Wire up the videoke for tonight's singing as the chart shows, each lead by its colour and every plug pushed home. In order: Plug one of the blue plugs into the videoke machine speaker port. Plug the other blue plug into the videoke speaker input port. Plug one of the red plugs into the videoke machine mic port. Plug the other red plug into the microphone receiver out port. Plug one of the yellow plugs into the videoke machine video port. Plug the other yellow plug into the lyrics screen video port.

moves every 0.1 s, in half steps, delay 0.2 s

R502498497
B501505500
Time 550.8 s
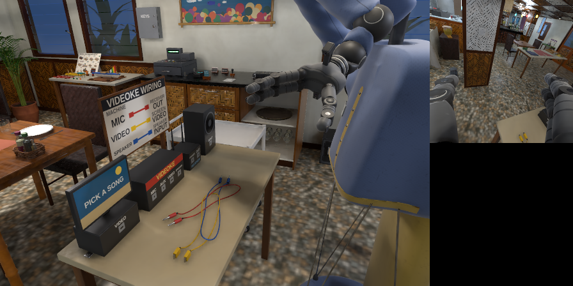C525 R532550399427529438432483572152t500408677i515590678m485590678e551455522

B503518500
R501502494 B506532500
B508541500
B507540500
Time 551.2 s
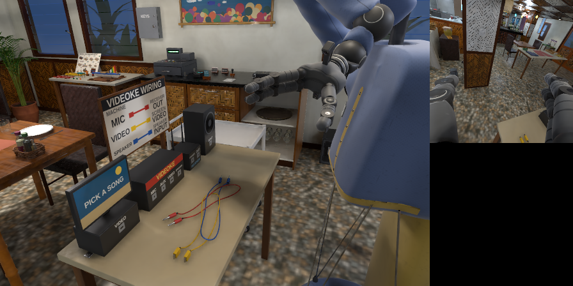C525 R530550394427529438432483572152t500408677i515590678m485590678e548455515

B505530500
B503515500
hold
hold
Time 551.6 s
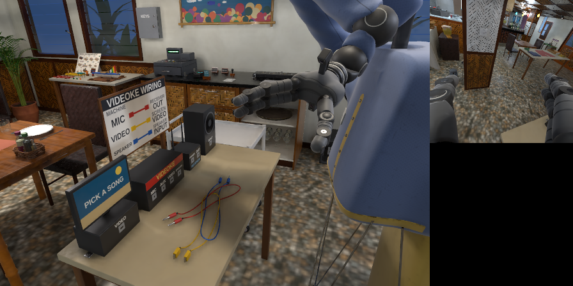C525 R523551379427530438432482572152t500408677i515590678m485590678e543454504

hold
hold
hold
hold
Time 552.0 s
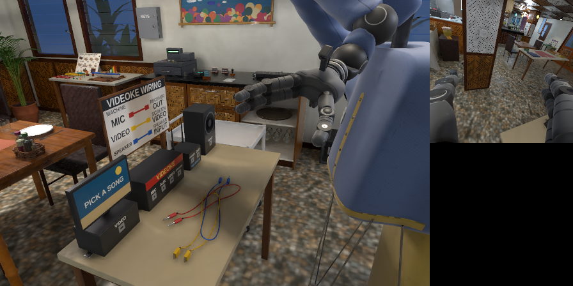C525 R524550381427529438432483572152t500408677i515590678m485590678e543455504

hold
hold
hold
hold
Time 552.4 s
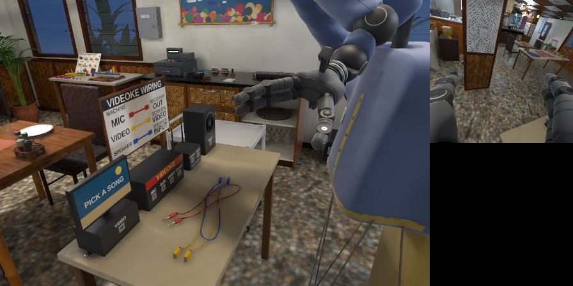C525 R524550381427529438432483572152t500408677i515590678m485590678e543455504

hold
hold
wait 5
R500514521505500496500t500508500i500492500m500492500e505494526
R497530545509500489500t500512500i500488500m500488500e493502556
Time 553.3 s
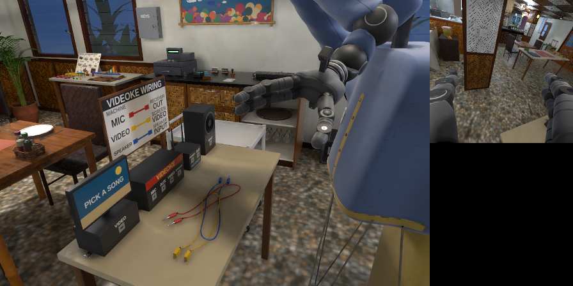C525 R524550381427529438432483572152t500408677i515590678m485590678e543455504

R495544569516500481500t500511500i500489500m500489500e464526597
R488554583523500472500t500509499i500490499m500490499e448550629
R484556590530500464500t500507499i500489499m500489499e450558645
R489554586533498459500t500506500i500489500m500489500e461556637
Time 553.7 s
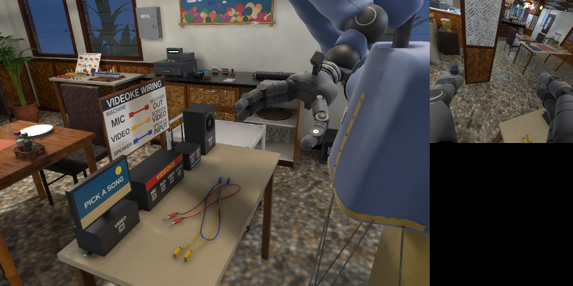C525 R522560394431545442431484570132t500422677i515576679m485576679e538458521

R491552583536498458500t500506500i500488500m500488500
R492554581536500458500t500507500i500488500m500488500
R489556582534500462500t500508500i500488500m500488500
R486558587534500466500t500508500i500488500m500488500
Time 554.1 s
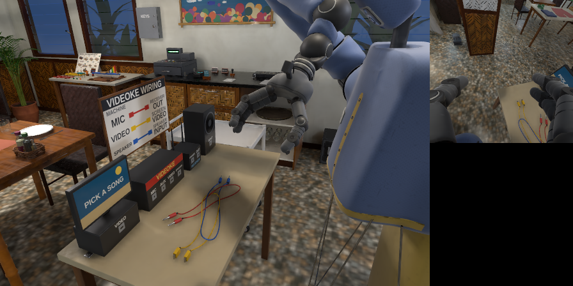C525 R520571412446571454426487566112t500429677i515563678m485563678e532469546

R486562591531500472500t500509500i500488499m500488499e491534555
R488562592527500478500t500509500i500495500m500495500e496530551
R488562592523502484500t500510500i500495499m500495499
R489562593520502489500t500510500
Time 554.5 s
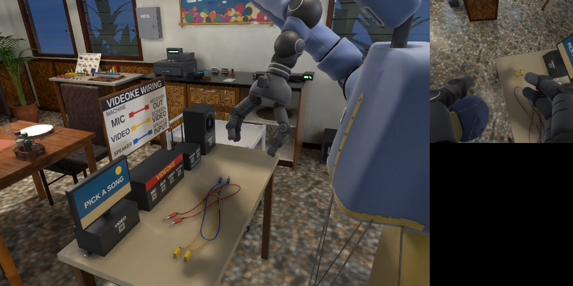C525 R517586434466590473423490563085t500440677i515548677m485548677e530477559

R488562595517500494500t500510499e506522552
R490564596514500499500t500504500i500494499m500494499e516516556
R490562596511500502500t500502500i500499500m500499500e514528559
R490562596508500502500t500502499i500501500m500501500e511544569
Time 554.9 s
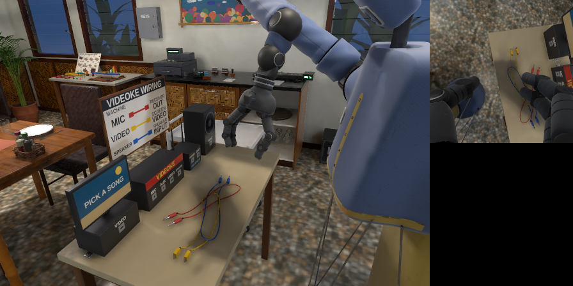C525 R515599453471594483423487562072t500451676i515546677m485546677e531482570

R490562596508500502500t500502499e508550577
R491560590508500502500e510554573
R496538558e509538552
R499514525
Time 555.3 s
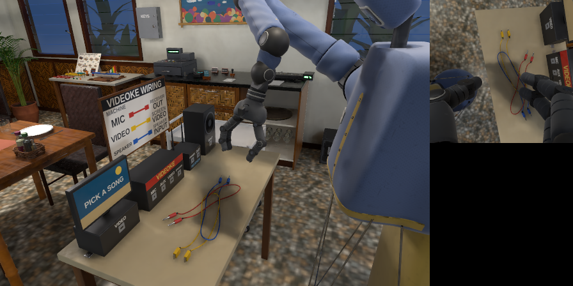C525 R513613475470595488423483561070t500453676i515545677m485545677e533492586

R500502504
R501502503
R501504505
R500504507
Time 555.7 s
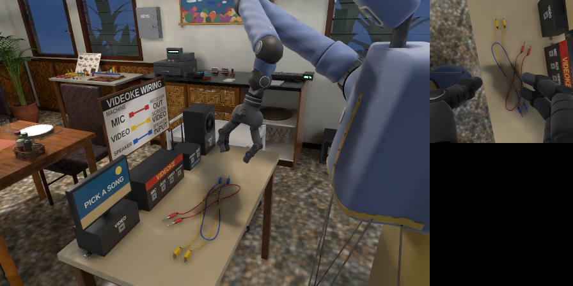C525 R512617481470595490423482561070t500453676i515546677m485546677e534495589

R500504507
R500504507
R502504504e509496508
R504506498502498501500e524446479
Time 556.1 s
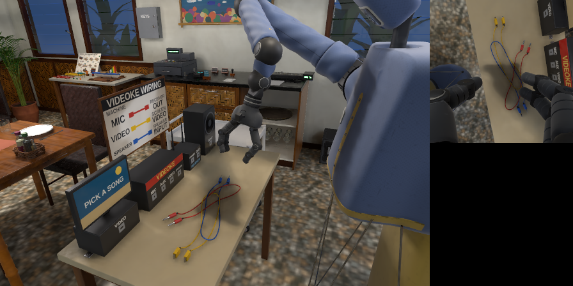C525 R512618483470595490423482561070t500453676i515546677m485546677e534496591

R505508496e542400453
R503504499e558384444
R498498511e572384445
R501502510e570386425
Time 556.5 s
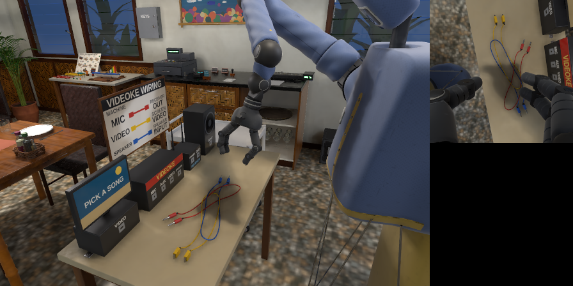C525 R512620483469595490422481560070t500453675i515546677m485546677e541478580

R506508501499498497500e560386389
R505510499e560390361
R498502508e570400353
R492492518499502502500e571420370
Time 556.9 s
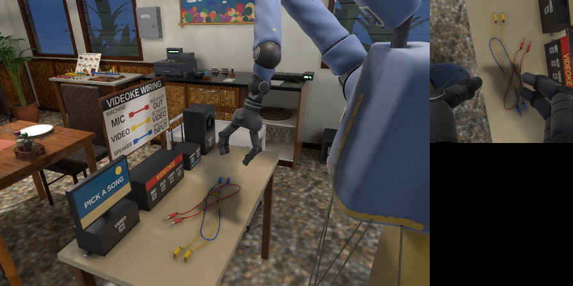C525 R512622485470595490422481559070t500453675i515546677m485546677e555452555

R493490519e543458430
R496498514e512490484
R498504511e495504504
R498506508
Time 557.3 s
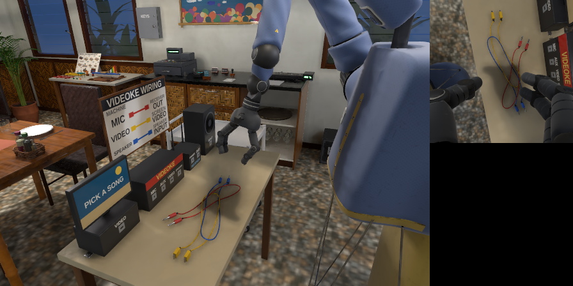C525 R511622489469595490423481560070t500453675i515546677m485546677e565441537

R498518527501500498500e474528557
R497536556e454562626
R495550580502498497500e449588670
R491556590502498492500e458600675
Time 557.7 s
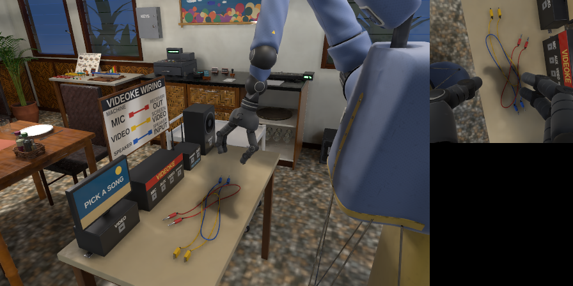C525 R510626496470595491422481560070t500453675i515546677m485546677e560447550

R490558589504498489500e472606659
R488558588506498485500e480606641
R489560591508498482500e486608626
R488560592511498477500e487622625
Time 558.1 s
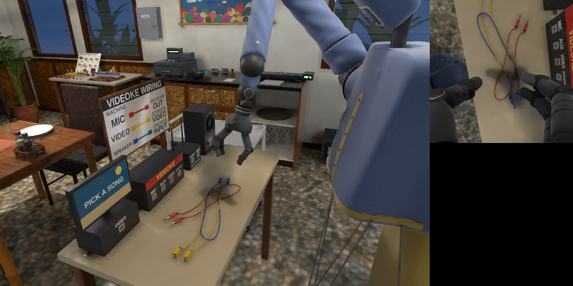C525 R508639516478597491420487558070t500453675i515546677m485546677e554470585

R488564592512498475500e487640617
R487568590513498478500e479616576
R487568581514498480500e468574527
R490560557513498486500e467570518
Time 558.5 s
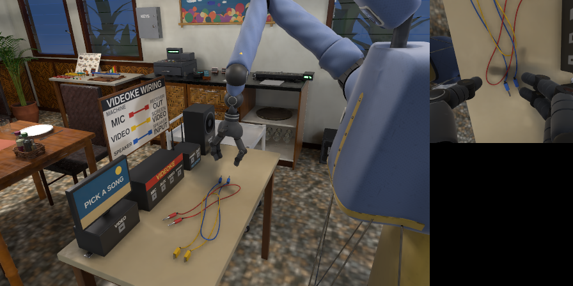C525 R505654536495600497417498556070t500453675i515546677m485546677e552495608

R494550534511498493500e476582530
R500530516e488560525
Re495524509
hold
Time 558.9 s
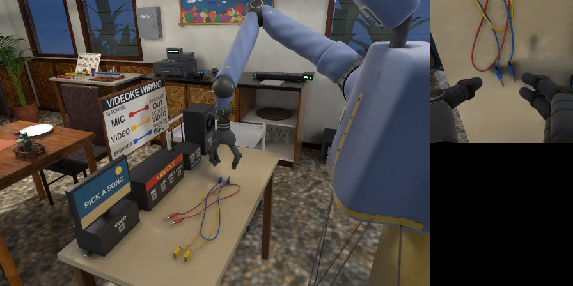C525 R504665546503600503417501555070t500453675i515546677m485546677e547509613

R500496496
hold
hold
R502496497
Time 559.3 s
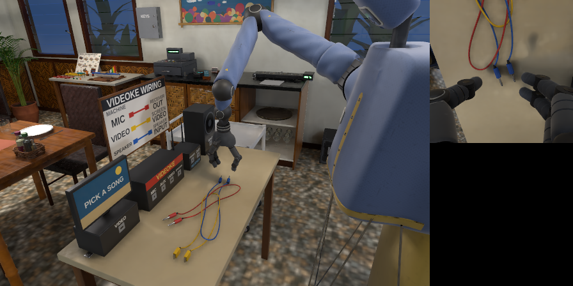C525 R504665546502600504416500555070t500453675i515546677m485546677e547509613

hold
R500496496
hold
hold
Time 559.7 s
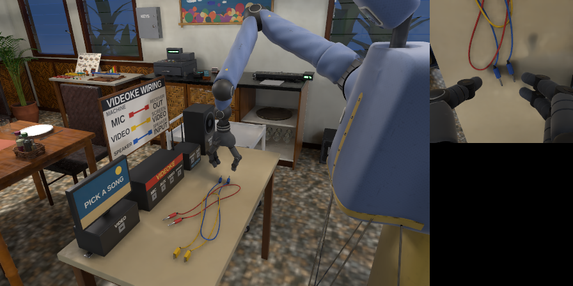C525 R504665546502600504416500555070t500453675i515546677m485546677e547509613

hold
R490506508502506504500e503528518
R478516517506510510500e505554531
R473522522506512513500e507566536
R477524519508510514500e504566533
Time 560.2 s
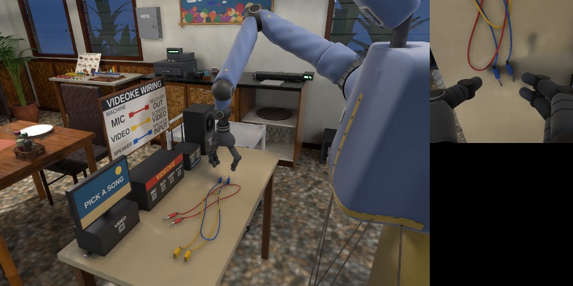C525 R501667548499600506419496558070t500453675i515546677m485546677e547514616

R479526516508510514500e502568529
R481530512507510516500
R487536511505512515500
R493538505506510513500
